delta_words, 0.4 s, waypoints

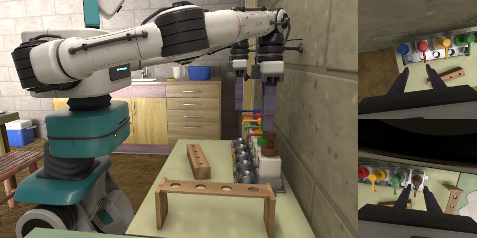R 230 179 673, 0 100 0, -18 0 -98, 42. L 218 176 956, 0 100 0, -18 0 -98, 59. Base. Camera 359, -1 23 97, 100 3 0

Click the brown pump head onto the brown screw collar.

R left 88 up 5 near 15 tipaway 0 open 28 L left 38 down 1 away 14 tipaway 0 open 11 B500500500
